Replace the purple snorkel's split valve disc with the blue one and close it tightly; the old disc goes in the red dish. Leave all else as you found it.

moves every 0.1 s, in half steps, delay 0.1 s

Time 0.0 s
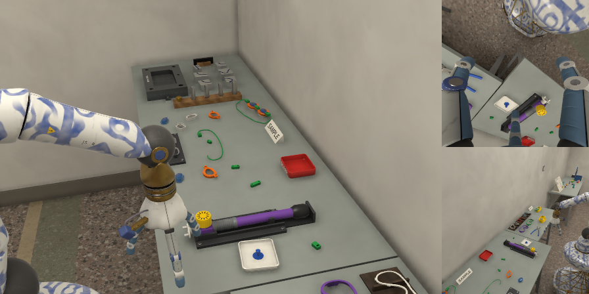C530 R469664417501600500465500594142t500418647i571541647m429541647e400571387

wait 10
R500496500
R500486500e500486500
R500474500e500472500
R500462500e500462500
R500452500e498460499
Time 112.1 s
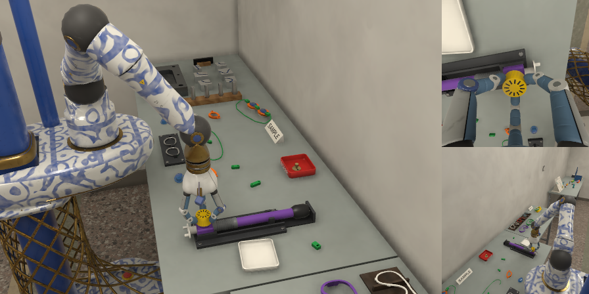C530 R482690478501600500417500555035t500473645i521512645m478512645e431564477

R501504502499608502500
R501504502499610502500
R501504502501610502500
R501504502501608502500
R501504502501608502500
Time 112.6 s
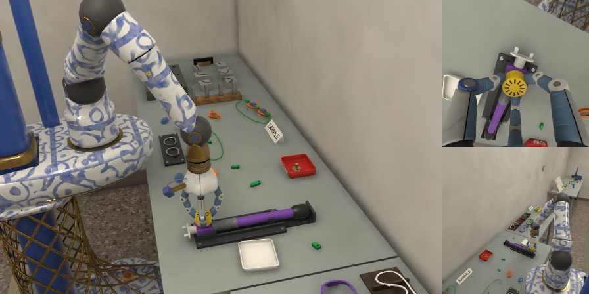C530 R483690478500600500505500600035t500473645i521512645m478512645e438560486

R501504502501608502500
R501506502501608502500
R501506502500610500500
R501504502499608502500
R501504502501608502500
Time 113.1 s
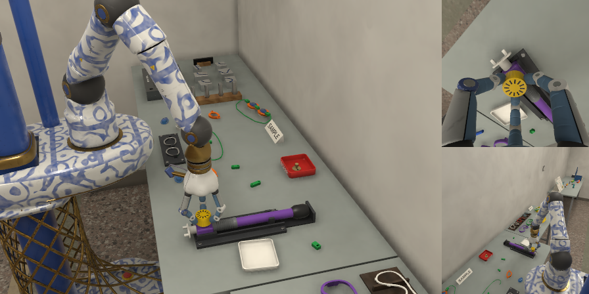C530 R483690478501600500588500547035t500473645i521512645m478512645e445558494

R501504502500608500500
R501506502500608500500i473484484m528481482
R501506502501608502500
R500504500501608502500
R500504500500610500500
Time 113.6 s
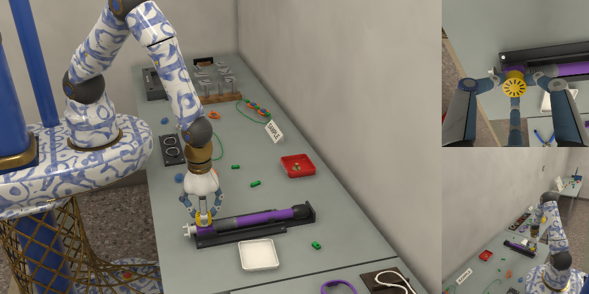C530 R483690478500600500586500449035t500473645i521512645m478512645e451557502

R501506502498608501500
R501504502498608501500
R500504500500608500500
R500506500500608500500
R500506500500610500500
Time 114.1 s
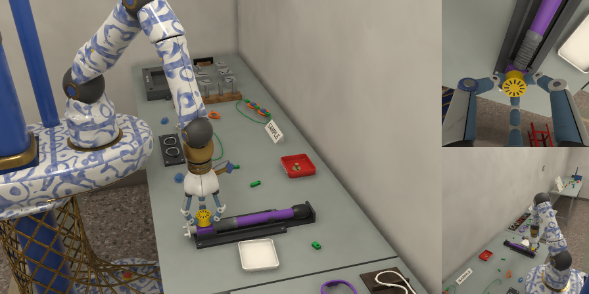C530 R483691478500600500501500400035t500473645i521512645m478512645e457558510

R501504502498610501500
R501504502498610501500
R500506500498608501500
R498506501500608500500
R501506502500608500500
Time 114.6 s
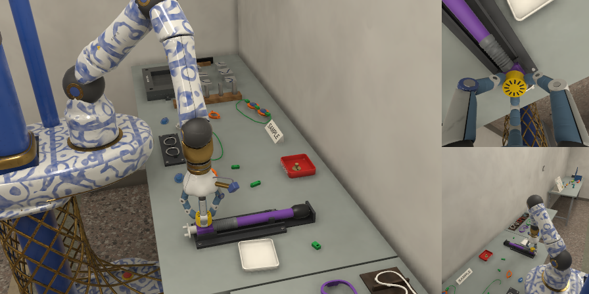C530 R483691478500600500414500448035t500473645i521512645m478512645e463561519

R501504502499608502500
R501504502499610502500
R499506502498606501500
R498506501498596501500
R500506500500580500500
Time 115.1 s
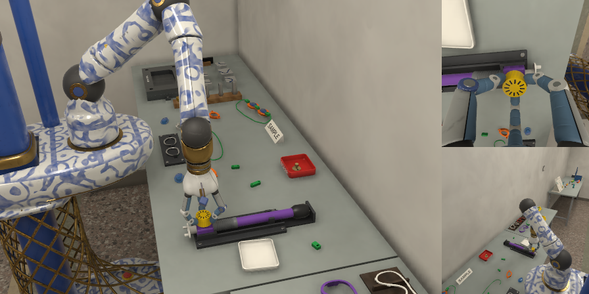C530 R483691478500600500411500546035t500473645i521512645m478512645e469566528

R500504500501548502500
hold
hold
hold
R500500500500500500500t500512495i486491493m515490493
R502500501t500501500i499500500m501500500
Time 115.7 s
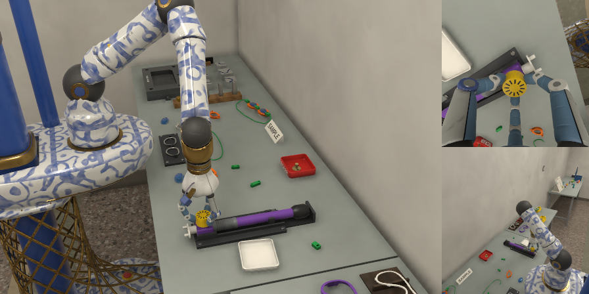C530 R483691478500600500435500576035t500473645i521512645m478512645e471568532

Rt500499500i501500500m499500500
Rt500499500i501501500m499500500
R501502502500490500500t500498500m498500500
R500500500500476500500t500498500i501501500m498501500
R500500500500442500500t500497500i502501500m497501500
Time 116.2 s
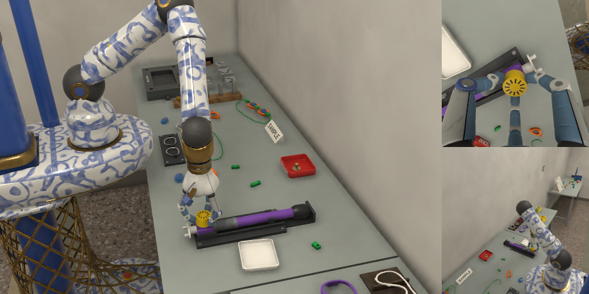C530 R483691479500600500431500572041t500470646i524514646m476513646e471568532

R500500500500408500500m498501500
R500500500502392499500t500501500
R500500500502390499500t500501500i502501500m498502500
R500500500500390500500i502501500
R500498500500388500500t500499500i502501500m498502500
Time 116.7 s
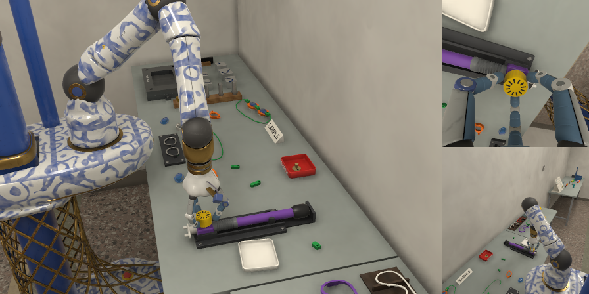C530 R483691478500600500400500490045t500469646i526515646m473515646e467564525

R500500500502390499500t500498501
R500500500502390499500i502501501
R499500498502390499500
R500498500502390499500t500499500
R500500500502390499500
